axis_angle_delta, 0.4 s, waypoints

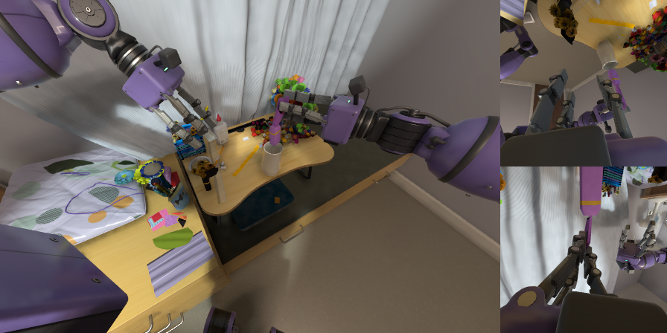R 623 36 998, 31 95 -10, -93 32 17, 4. L 499 218 980, 7 -59 -81, 100 10 1, 54. Camera 204 21 1245, 61 17 -77, 27 -96 0

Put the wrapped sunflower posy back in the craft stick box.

right position: 0.1 0.0 0.0; rotation: 0.14 0.30 -0.95 0.4; gripper: 0.0
left position: -1.5 2.7 -2.5; rotation: 1.00 0.07 0.00 25.3
